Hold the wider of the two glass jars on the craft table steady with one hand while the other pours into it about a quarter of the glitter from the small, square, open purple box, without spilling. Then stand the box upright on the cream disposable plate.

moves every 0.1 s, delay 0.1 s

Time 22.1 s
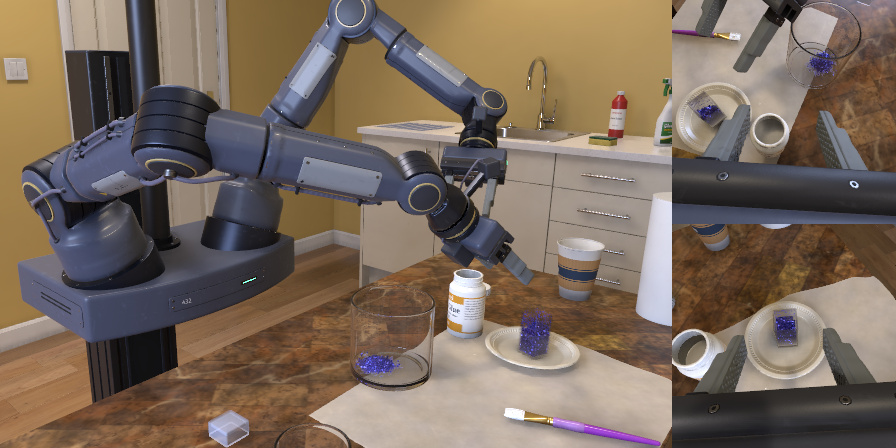C515 R569577459568565534545500411069e455521422 L558564492474570434407501536059e511479551

hold
hold
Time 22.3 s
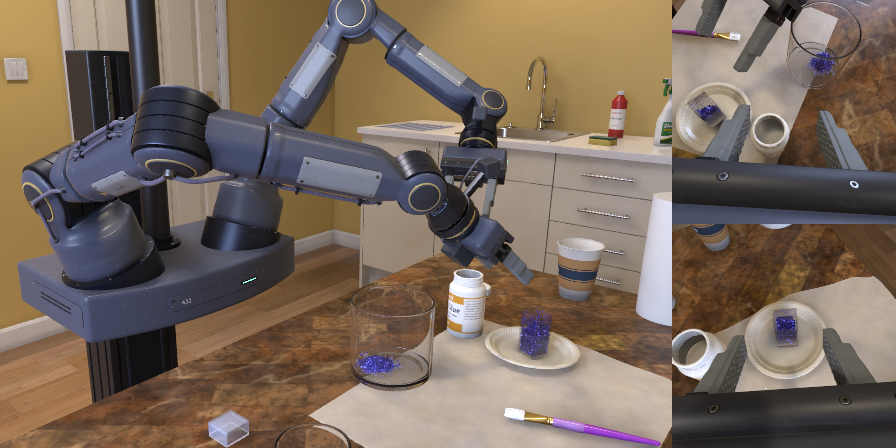C515 R569577459568565534545500411069e455521421 L558564492474570434407501536059e511479551

hold
hold
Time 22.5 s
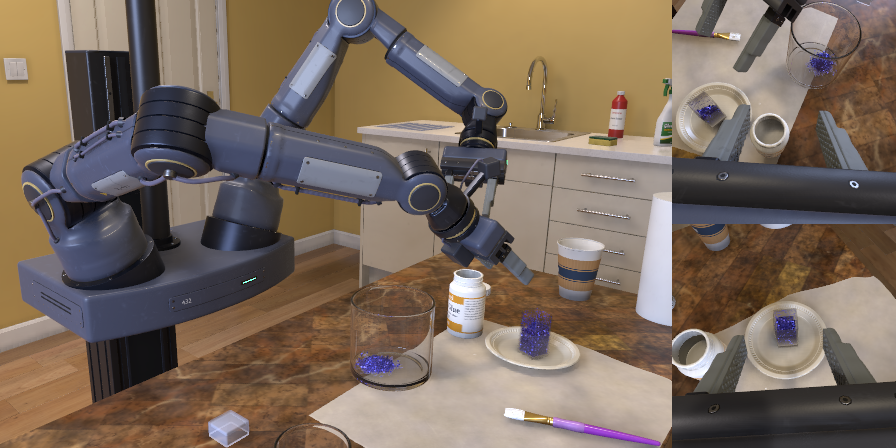C515 R569577459568565534545500411069e455521421 L558564492474570434407501536059e510479551

hold
hold
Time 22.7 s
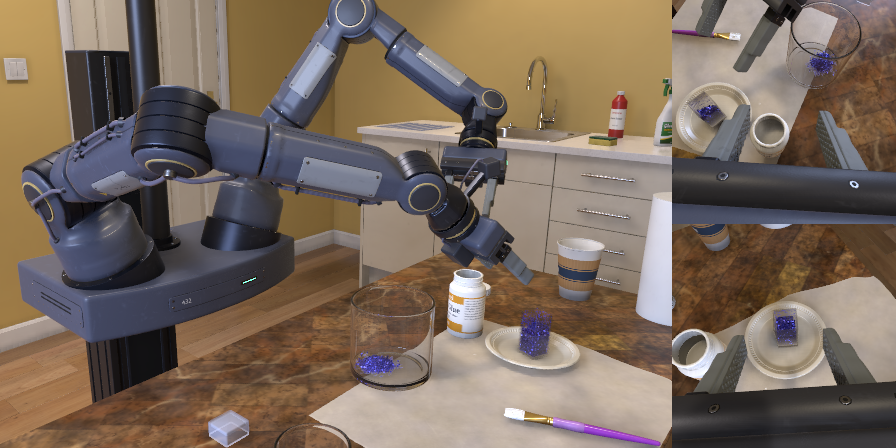C515 R569577459568565534545500411069e455521421 L558564492474570434407501536059e510479551

hold
hold
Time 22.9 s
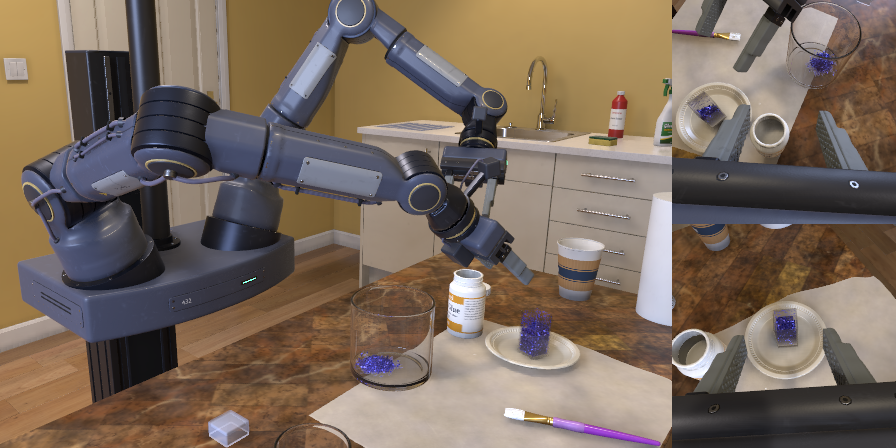C515 R569577459568565534545500411069e455521421 L558564492474570434407501536059e510479551

hold
hold
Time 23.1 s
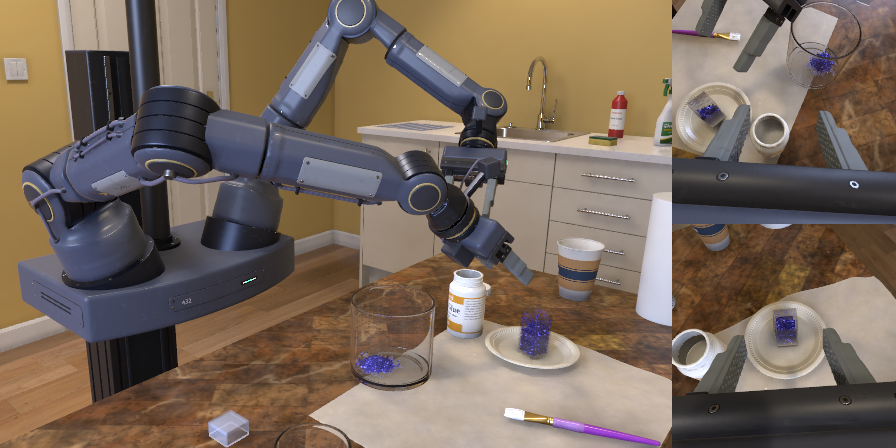C515 R569577459568565534545500411069e455521421 L558564492474570434407501536059e510479551

hold
hold
